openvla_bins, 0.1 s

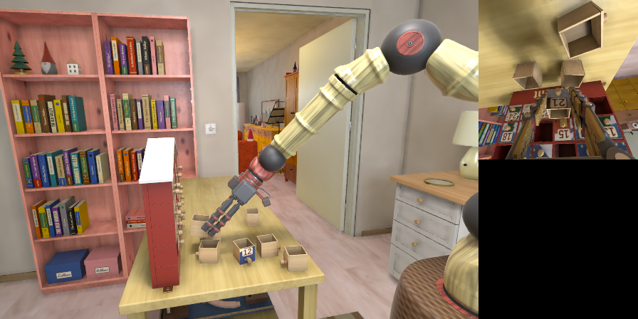R -86 199 798, -67 74 12, 3 19 -98, 49. Base. Camera 448, -2 -98 -19

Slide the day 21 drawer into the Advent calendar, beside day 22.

127 128 128 128 128 128 83 128 128 128
